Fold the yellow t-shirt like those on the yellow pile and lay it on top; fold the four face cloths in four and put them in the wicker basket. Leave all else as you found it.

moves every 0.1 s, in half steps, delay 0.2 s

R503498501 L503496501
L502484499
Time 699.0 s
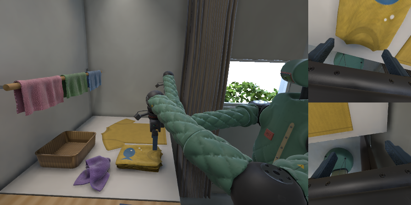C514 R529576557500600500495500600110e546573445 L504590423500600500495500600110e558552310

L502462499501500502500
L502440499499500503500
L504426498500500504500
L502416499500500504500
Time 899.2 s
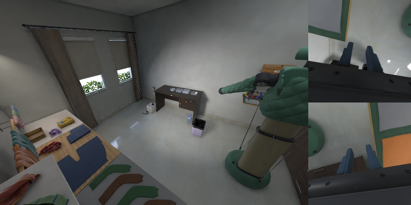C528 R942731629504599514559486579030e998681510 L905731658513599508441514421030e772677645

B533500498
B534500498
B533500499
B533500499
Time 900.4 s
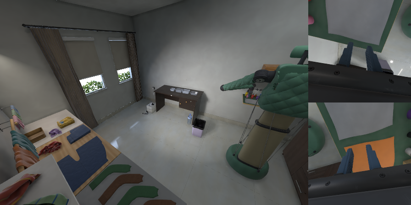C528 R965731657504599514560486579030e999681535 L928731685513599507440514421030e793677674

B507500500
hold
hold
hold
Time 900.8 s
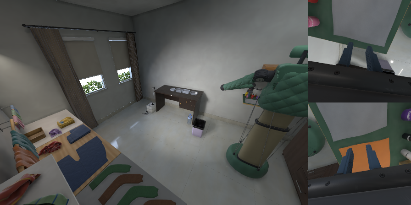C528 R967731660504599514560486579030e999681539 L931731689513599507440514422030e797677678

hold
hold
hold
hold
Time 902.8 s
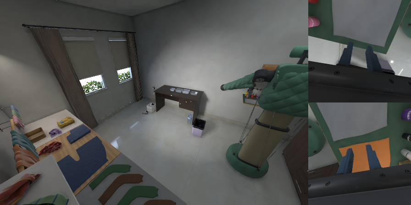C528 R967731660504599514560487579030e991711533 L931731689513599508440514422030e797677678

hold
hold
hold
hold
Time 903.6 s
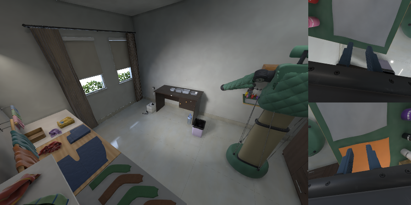C528 R968731661504599514560487579030e978718534 L931731689513599507440514422030e798677678

R515516543494500503500e492484553 L519518536495498504497
R517518544495498504500 L521520537495498504497
R517522544495498504497 L522522535495500504500
R519526540495500504500 L520526534494500506500
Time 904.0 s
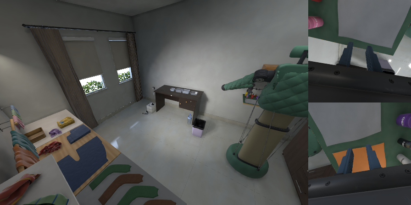C528 R970734669502599510560491579030e978716540 L934735696510599504440510421027e802677679

R514528537495500504500 L518528530494498506500
R512532532494500506500 L518532526494498506500
R514534528495500504500 L514534524495498504500
R512536520496498503500 L513536518496500503500
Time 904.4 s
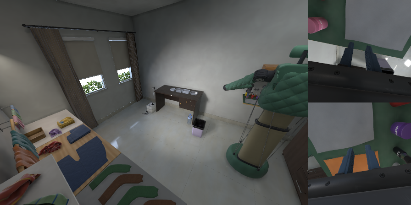C528 R974741678498600506560496580027e977713549 L939741703506600500440503420027e810678679

R510538515497498501500 L508538514
R509538509499500502500 L507536508499500502500
R506540506 L507536504
R505538503 L505534503
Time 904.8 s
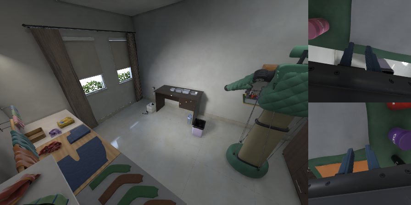C528 R976749683496600503559500580027e976710554 L941750708504600497440500420027e816680679

R504530500 L502530501
R503516499 L500516500
hold
hold
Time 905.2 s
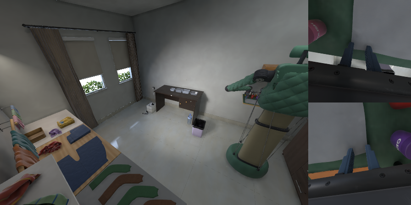C528 R977757683495600503560500580027e975711555 L942757709504600496440499420027e818682677

hold
L502496496
hold
L502496496
hold
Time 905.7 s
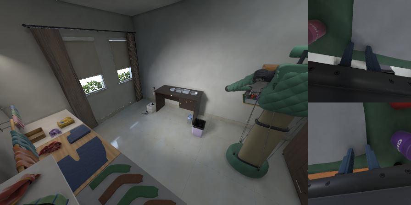C528 R977757684496600503560500580027e975711555 L942757708504600497440500420027e819683677

hold
R499498497 L500498496
R499500497 L500500496
hold
L501498498
hold
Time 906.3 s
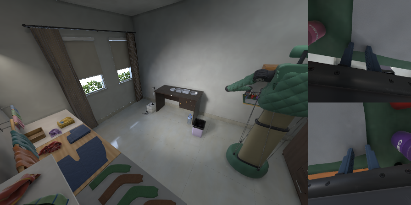C528 R977757684496600503560500580027e975711555 L942757708504600497440500420027e819683677

hold
hold
hold
L499496497
L496496498
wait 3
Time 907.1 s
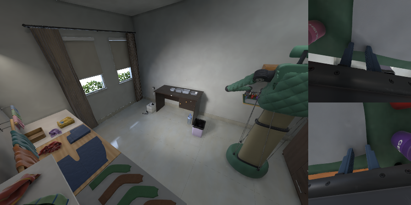C528 R977757684496600503560500580027e975711555 L942758708504600497440500420027e819683677

R502500496 L502498496
R502502496 L502500496
hold
L499498497
hold
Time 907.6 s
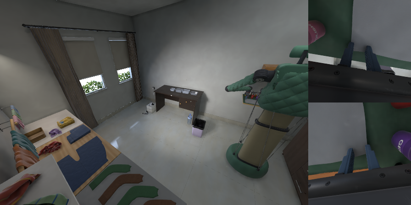C528 R977758683496600503560500580027e975711555 L942758708504600497440500420027e819683677

hold
R499498497 L499498497
R499500497 L499500497
hold
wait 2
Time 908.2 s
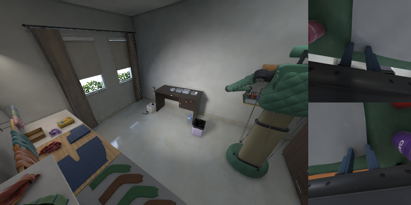C528 R977759683496600503560500580027e975711554 L942758708504600497440500420027e819683676

R501500498 L501500498
hold
R499500497
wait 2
R497500496500500500495 L498500495500500500495
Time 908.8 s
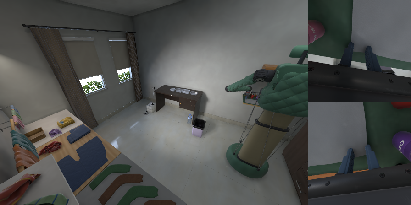C528 R977759683496600503560500580027e975711555 L942759708504600497440500420027e819683676

R498500495500500500491 L498500495500500500491
R497500494 L498500492
R497500494500500500496 L496500491500500500488
R496500491 L494500490
R496500491500500500496 L496500491500500500496
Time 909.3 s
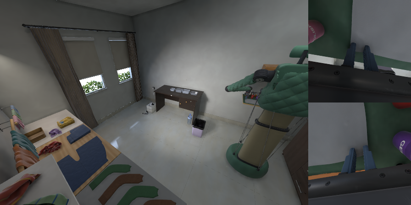C528 R977759683496600503560500580014e975711554 L941759708504600497440500420014e818683676

R496500491 L496500491
R497500494 L497500494
R497500494 L496500491
R496500491502500501491 L496500491500500500491
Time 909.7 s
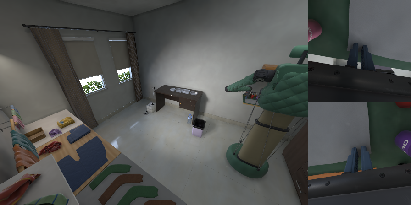C528 R976759682496600503560500580009e975711554 L941759707504600497440500420009e817683676

R496500491 L496500491
R497500494
R498500495
hold
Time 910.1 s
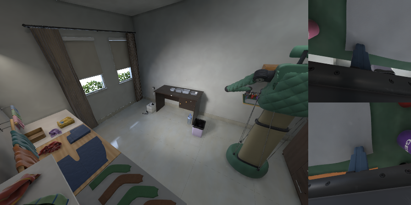C528 R975759681496600504560499580000e974712552 L940759706504600497440500420000e817684676

hold
R498492495501500498500 L498492495504500497500
R498484495505500496500 L498484495506500494500
R497476494510500494500 L497476494508500493500
R496474491511500492500 L497472494511500492500
R495472488512500491500 L495470488512500491500
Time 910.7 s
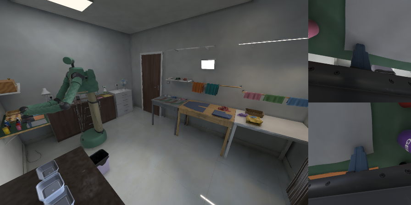C520 R033710590502600494437496423000e040666721 L067710564493600501564504577000e195636587

R507470512487500509500 L507470512489498510500
R510472516486500511500 L511472514486500511500
R512472517486500511500 L513472520486500511500
R516472521485500513500 L518472522485500513500
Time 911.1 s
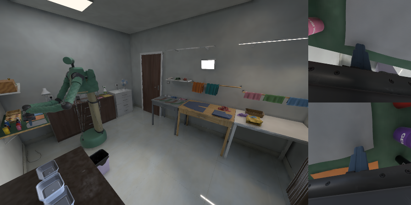C520 R034705592496599486437487423000e039667726 L068705565488599493563513577000e200635587

R519476525486500511500e508514529 L517474524486500511500
R513486520492500507500 L512484517492500507500
R503492508496500503500
hold
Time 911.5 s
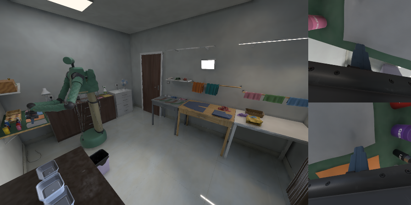C520 R037700596488596476439474425000e039670734 L072700569480596483561526575000e208635588

hold
hold
hold
R502494505
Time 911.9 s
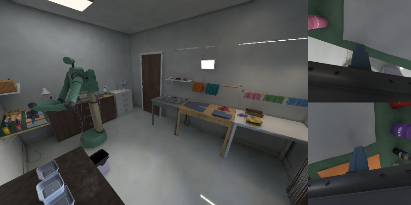C520 R038700596486596475439472426000e040671735 L072700570478596482561527574000e209635588

hold
hold
hold
R496498498504500497540 L496498500502500496540
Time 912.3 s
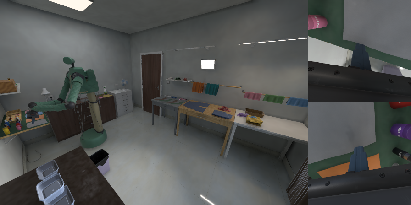C520 R038699597486596475439472426000e040671735 L072699570478596482561527574000e209634588

R493498492506500496540 L491498496503500493540
R491500487509500495540 L486500491506500492540
R491504487512500494500 L486502491507500490532
R490506489512502493500 L489506490510500489500
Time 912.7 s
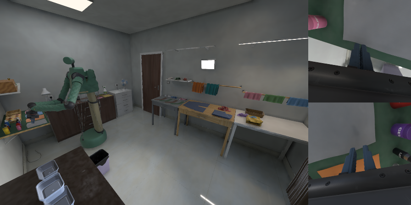C520 R037700595488597478439475425038e039669731 L071700569481597484562524575025e206634588

R490508489513502491500 L486508491511500487500
R491512491515500492500 L487510494511498487500
R493512492515500492500 L491514496511498487500
R495516496514500494500 L493516497511500487500
